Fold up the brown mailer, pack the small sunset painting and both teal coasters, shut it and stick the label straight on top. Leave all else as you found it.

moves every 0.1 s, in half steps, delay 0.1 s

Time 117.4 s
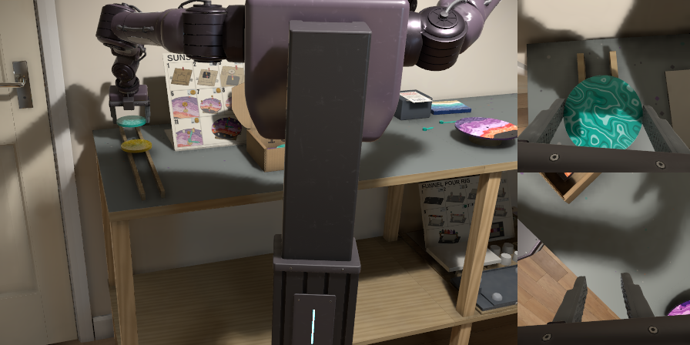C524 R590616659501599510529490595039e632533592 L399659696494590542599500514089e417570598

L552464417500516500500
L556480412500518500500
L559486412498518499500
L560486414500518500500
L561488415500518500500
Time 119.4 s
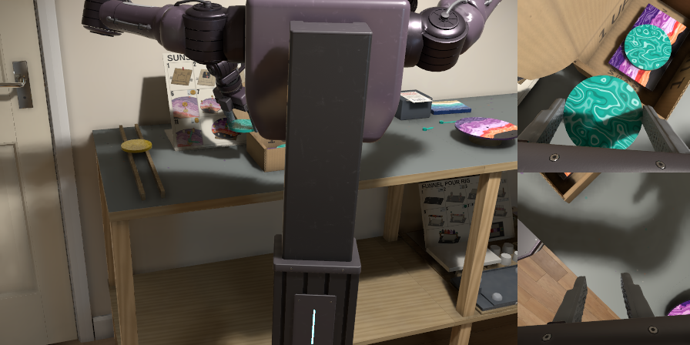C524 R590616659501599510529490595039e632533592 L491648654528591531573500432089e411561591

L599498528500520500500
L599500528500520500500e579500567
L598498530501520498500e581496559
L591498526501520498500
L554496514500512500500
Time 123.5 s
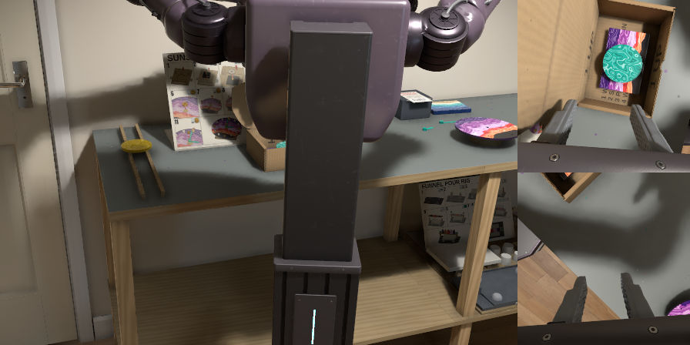C524 R590616659501599510529490595039e632532592 L498622663518597515538507408062e429543605

L419440501496514519500e504436477
L419438501495514520489e509434475
L420438499497514521500e514436476
L426444497498514520500e515444477
L455464498498508512500
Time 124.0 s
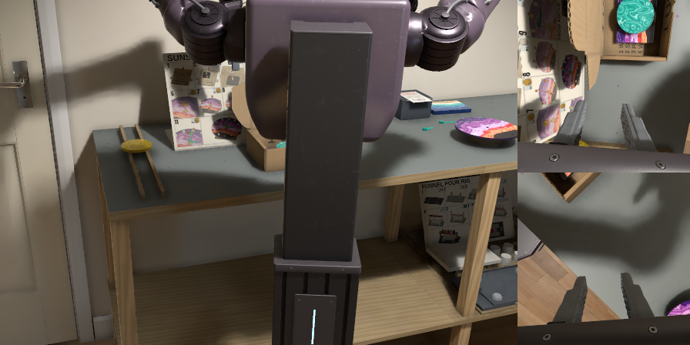C524 R590616659501599510529490595039e632532592 L478607663503599511525510404040e429529598

L485488498
hold
L501500498500500500500
B500499501
B502493510
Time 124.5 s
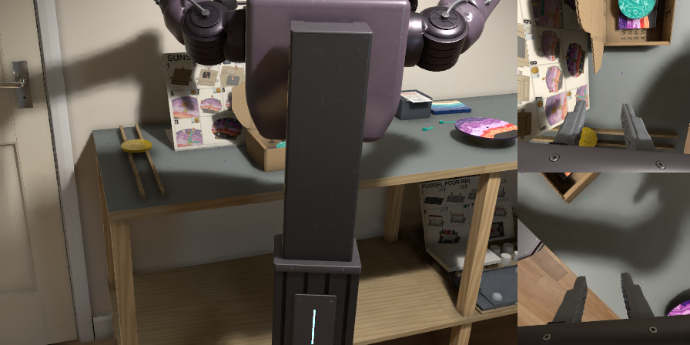C524 R590616659501599510529490595039e632532592 L474604663500599510522510403040e430525596

B505482525
B508469541
L509500500 B510460554
B512454562
B513453564
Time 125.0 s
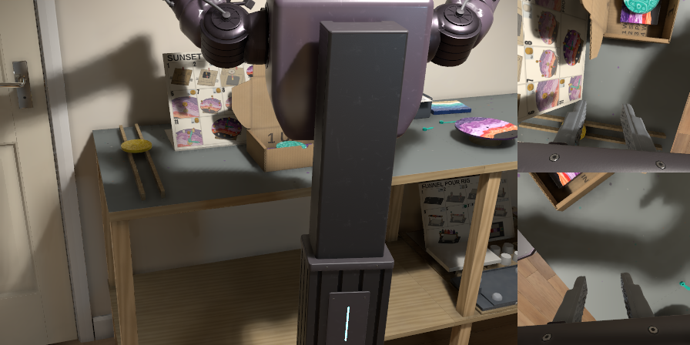C524 R586616670499599510516490598039e636532607 L470604658499599510536510407040e435525588

B513455561
B511461553
B508471541
B505483525
hold
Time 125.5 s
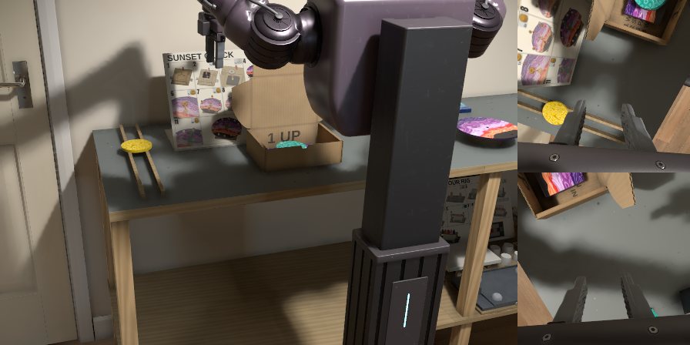C524 R578617686497600509496490599039e639532635 L467604651496599510553510416040e446525573

hold
hold
hold
hold
hold
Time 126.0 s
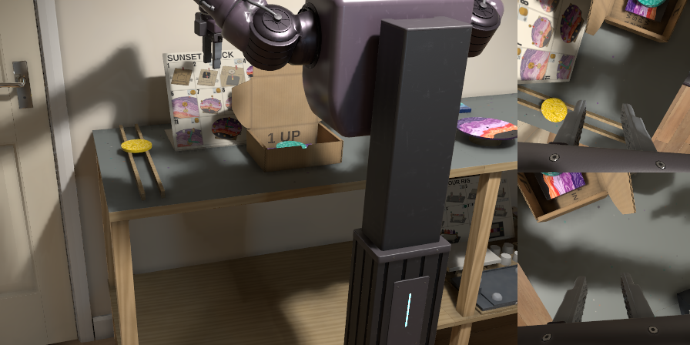C524 R576616685497599510495490599039e639532637 L466604649497599510554510416040e447525572

hold
hold
hold
hold
R473498512496490503505 L521514528497510496503
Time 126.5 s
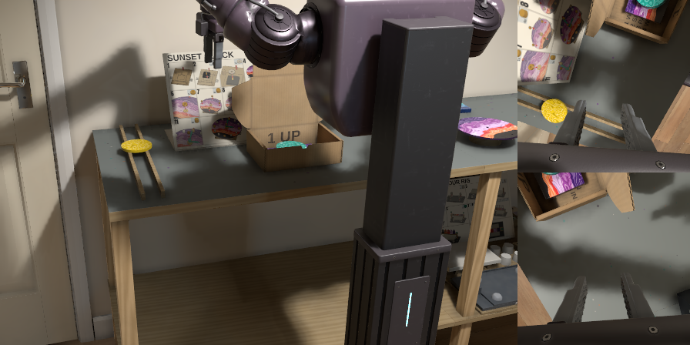C524 R577616685497599510495490599039e639532637 L466604650497599510554510416040e447525572

R446496527491480504500 L545528559496520491500
R436498533488478505500 L551536572494524490500
R436498533488478505500 L549536571494524490500
R438496529490478506500 L552532566494524490500
R443494523493480505500 L548528557496522491500
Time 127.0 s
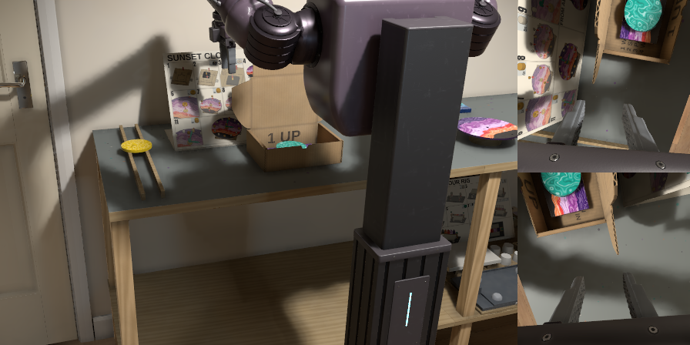C524 R562616694493600499478499597044e623533642 L478612667506600504537501407043e457529588

R466494511495488504500 L530516533498514495500
R490496501499496502500 L509502508
hold
L501496494
hold
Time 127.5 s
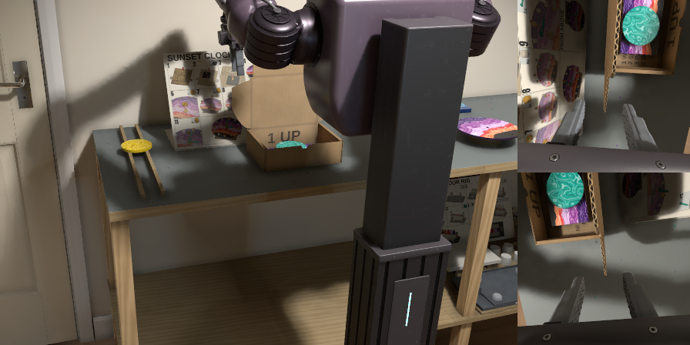C524 R555615696491599496470501595044e613534643 L483615673510599502529499404043e466532597

hold
R504502497
hold
hold
hold
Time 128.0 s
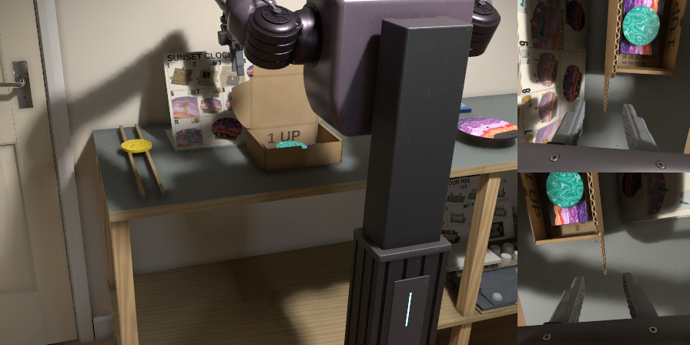C524 R556616696491599496470501595044e613534644 L483615673510599502529499404043e466532597

R497516496500498500500 L500516496
R493534496 L501534494
R491542495 L501542494e498520508
R491540495502498501500 L500542496e499518506
R492540493 L499540493502498501500
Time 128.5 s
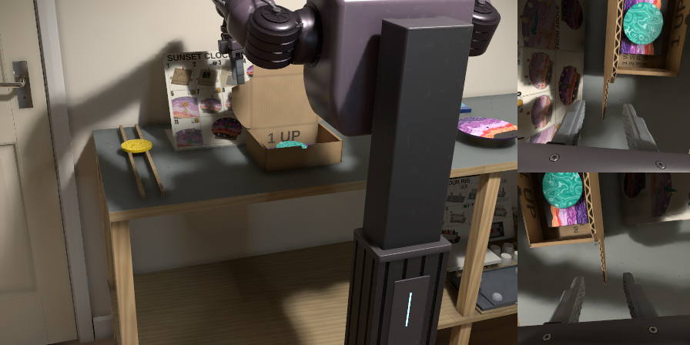C524 R554623696491599495469502595044e612537645 L483623673510599502529499404043e464535598

R494536494 L500536491
R496522495 L501520494
hold
hold
R502498497500498500497 L502500497500500500497
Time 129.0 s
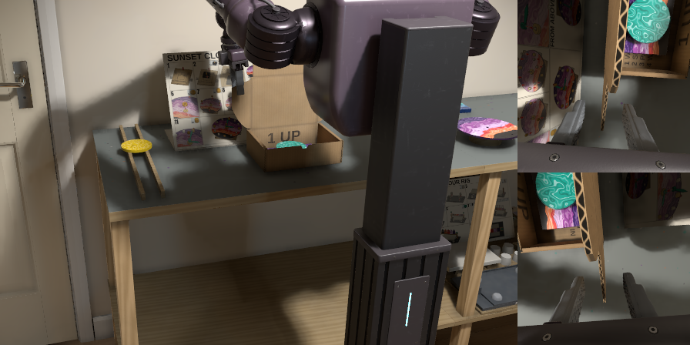C524 R553629696490599496468501595044e612541646 L483629672510600503530500405043e463538598

hold
hold
R501498498500500500497
hold
R502498497502500501497 L500498496500500500497
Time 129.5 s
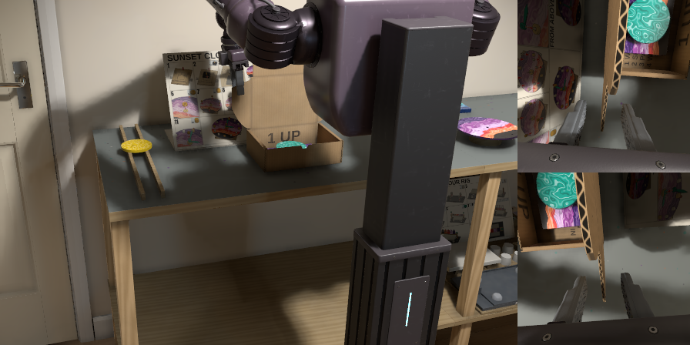C524 R553629696490599496468501595039e611541646 L483629672510600502530499405040e463538598

hold
R502498497500502500497 L502498497501500498497
hold
R500500496500500500497 L499498497500500500497
hold
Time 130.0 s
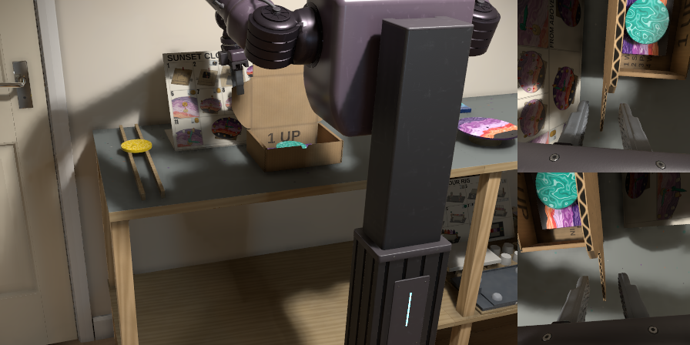C524 R553629696490599496468501595030e612541646 L483629672510599503530499405031e462538598

R502498497500500500497 L502498497500500500497
hold
R499498497500500500497 L502498497500500500497
hold
L499500497500500500497
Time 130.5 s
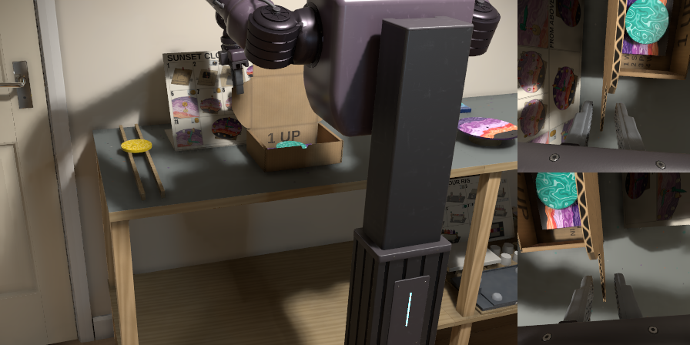C524 R553629696490599496468501595024e612541646 L483629672510599502530499405025e463538598

R502498497500500500497
L502498497500500500497
R502498497500500500497 L502498497
L502498497502500501497
R502498497500500500497
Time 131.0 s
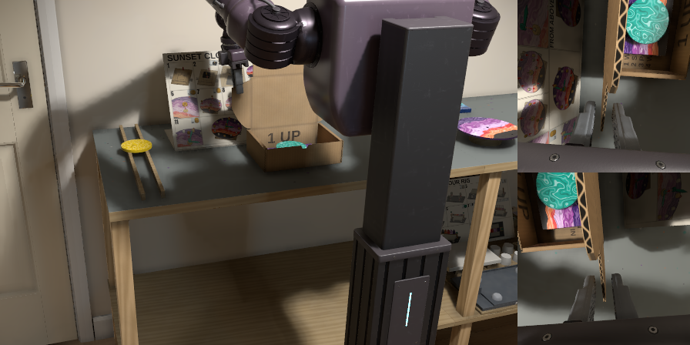C524 R553629696490599496468501595018e612541646 L483629672510599502530499405016e463538598

L499498497500500500497
R502500497500500500497
R501500498 L499500497500500500497
R501498498502500501497
L502498497500500500497
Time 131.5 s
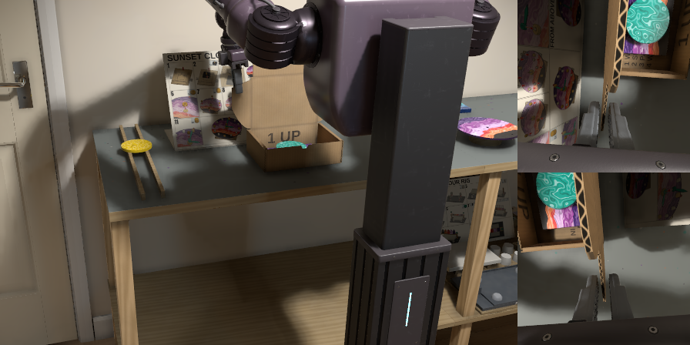C524 R553629696490599496468501595008e611541646 L483629672510599503530500405010e463538598

R500498496500500500497
L502498497500500500497
hold
R502500497500500500497
hold
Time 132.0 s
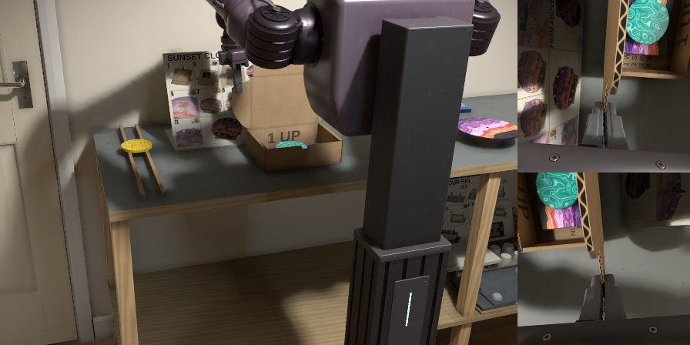C524 R553629696490599496468501595002e612541646 L483629672510599502530499405002e463538598

hold
R502500497500500500507 L499500497500500500507
R500500496500502500500 L500500496502496501500
R502500492503514499500e500500500 L502498492502484501500
R503500486503530499500e514500499 L503500486502472501500
R504500481503536502500 L507500483504466500500
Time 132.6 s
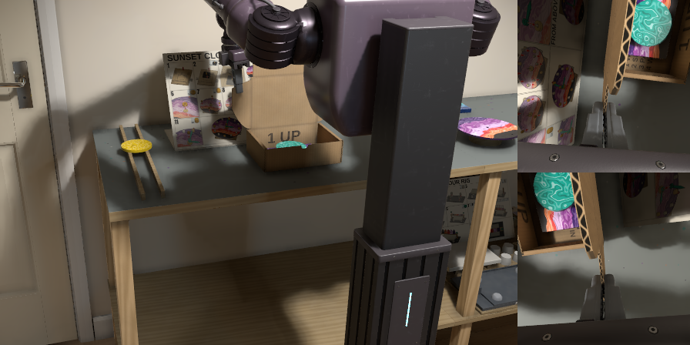C524 R553629695490599498475500597002e613540646 L483629671509599504538500407002e462538597

R505500480503536502500 L508500482504464500500
R502500480503536502500 L509500480504464500500
R502500480503536502500 L510500483504464500500
R502500480503536502500 L512500484505464498500
R501502478504536505500 L513502482505464498500
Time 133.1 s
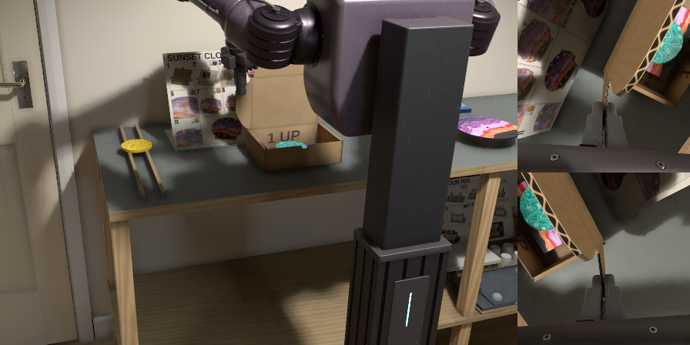C524 R554629690488599505510496599002e622542646 L485629667506599511567505426002e455540592

R500502479504536505500 L513502482507464499500e491504492
R498502478504534505500 L514502483507464499500
R498502478506534506500 L513502485507466499500
R498502478506536506500e510504499 L515504486508466498500
R497504480505534507500e507504499 L516504484508466498500
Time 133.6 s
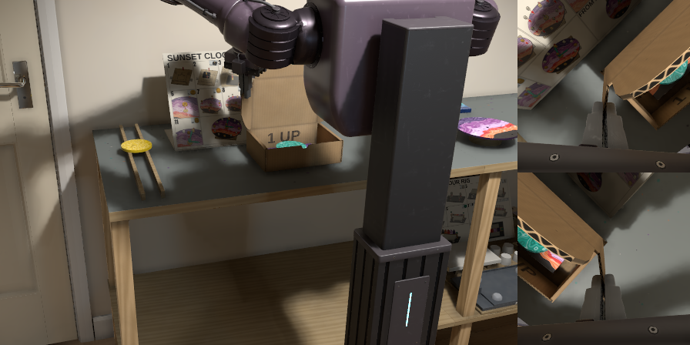C524 R554630685487598515542492590002e628544645 L489630663501598520588509453002e450541589

R496504479505534507500 L516504484508466498500
R496504479507534508500 L517504486509466496500
R496504479507534508500 L516506488509466496500
R495504481506534510500 L516506488511466497500
R495506481506534510500 L517506486512466495500
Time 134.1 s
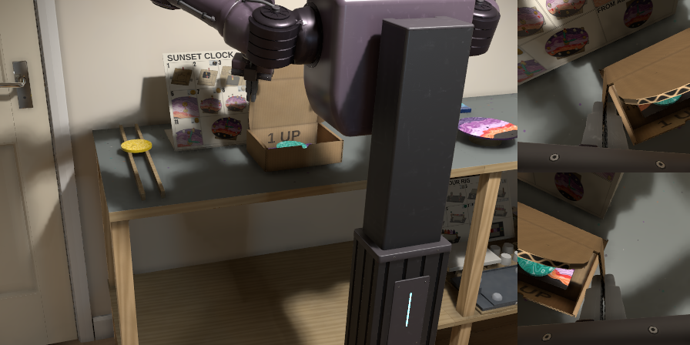C524 R552632680486596526570491571002e631546645 L493631660495596529598509485002e449544587

R494506483506534510500 L517506486512466495500e505506507
R492506482506532510500 L516508488513466493500e507504508
R494506483507532513500 L517508491511468492500
R494506483507532513500e491506504 L517508491513468493500
R495508481510530515500e491508504 L516510488517470494500
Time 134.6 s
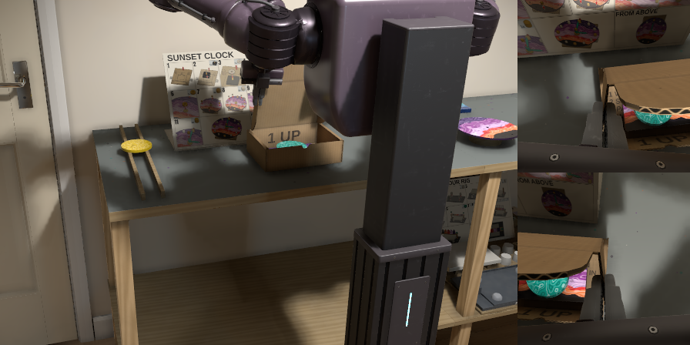C524 R551634675486592537590496544002e631549645 L497633657489592538598505518002e449545589

R497512477514526515500e494512503 L516514484519474495500e501522507
R499516477518516513500 L515518481522484498500e491562504
R503518479519508511500 L514522480521492503500e480614498
R503520479522504510500 L509522480522496506500e481646485
R503524479526502510500e505548503 L505528480526498508500e489642471
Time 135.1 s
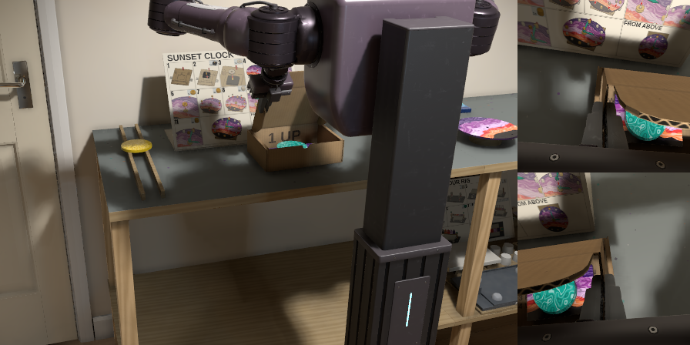C524 R551638670482582554596502528002e631552646 L501637653481582554593498536002e448559590

R504530477531500510500e511568501 L506532478532500509500e493610464
R506532478534498510500e513562498 L507534479533502511500e490566465
R506532478533496507500e505538498 L509534480532504513500e488508480
R505528480529496505500e481498505 L509532480528502511500e494452510
R503526483527498506500e444466514 L506530481524502511500e519428548
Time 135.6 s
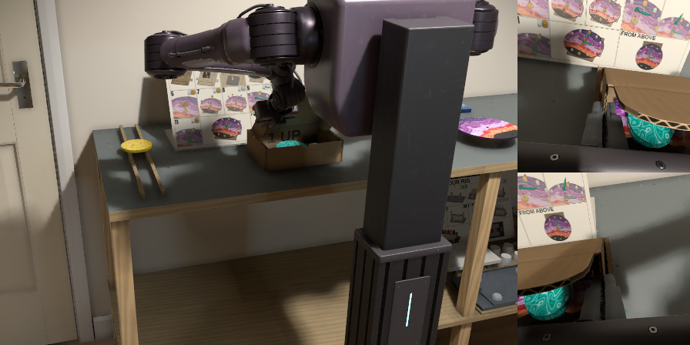C524 R552647665475560576595503530002e632565646 L502646648474560576594497534002e445582583

R501528489527498506500e405458518 L503532486524504511500e550426574
R504532493531498506500e379480515 L501536489527504513500e576450584
R503526495527498506500e399506505 L498530492524502511500e569478564
R499510497514498503500 L498516495
R499500497
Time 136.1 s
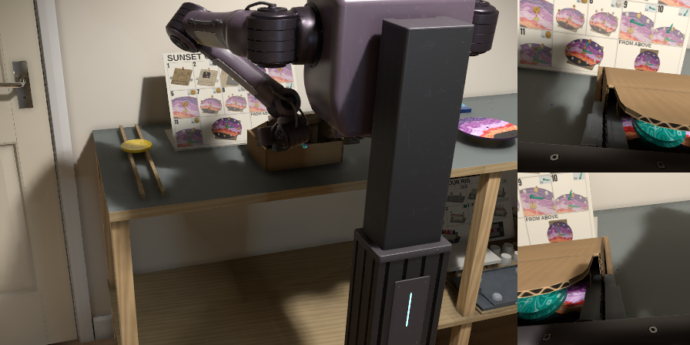C524 R553654663471538588595501531002e609561649 L503654646470538588594498533002e458569599

L499500497499500502500
hold
R500498500 L501500498500500500500
hold
hold
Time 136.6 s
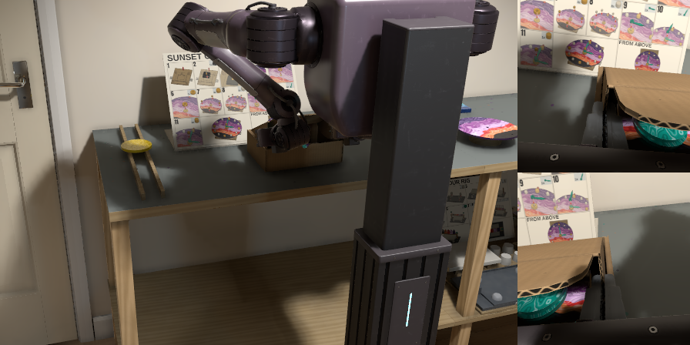C524 R553654663471538588595501531002e608562649 L503654645470538588594499533002e459569600

hold
hold
R499498497
R499496497
hold
L501500498
hold
R501498498500500500520
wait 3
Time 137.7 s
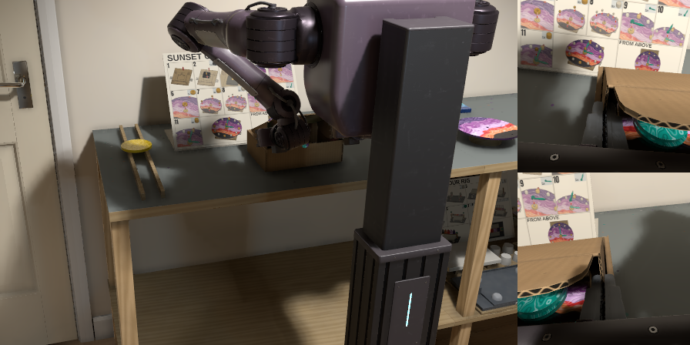C524 R553654663471538588595501531002e608562649 L503654645470538588594499533002e459569600

hold
hold
hold
hold
R501498494500500500503
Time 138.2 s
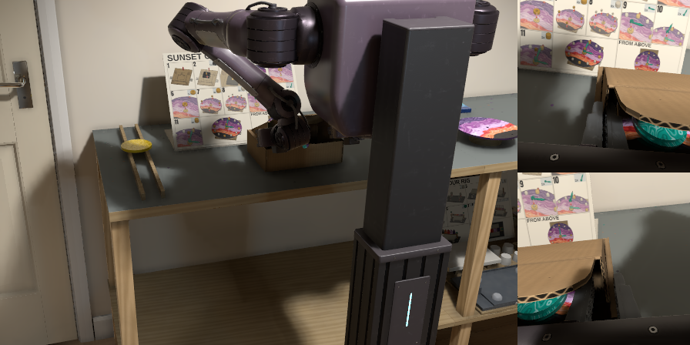C524 R553654663471538588595501531022e608561649 L503654645470537588594499533002e459569600

R516482472492500498500
R535464451482500495507
R551464462474500492500 L501500498
R557476488467500489509
R554482505467496486500e624448459
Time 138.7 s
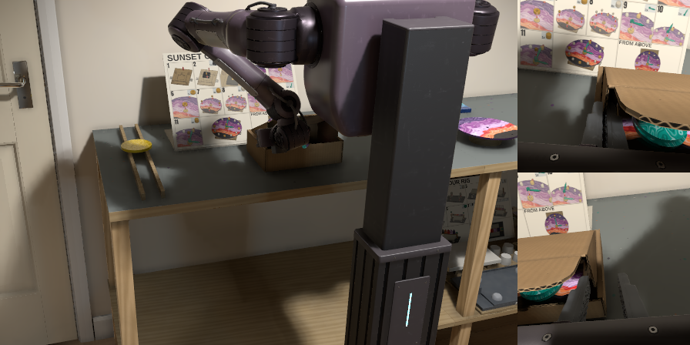C524 R562648655473553581595501531039e624558648 L503654645470537588594499533002e459569600

R549482511468492487511e623458445
R534478512474484485500e611478436
R523474513482474483510e596494435
R512472511488468484500e579508441
R503472511493466487509e563522448
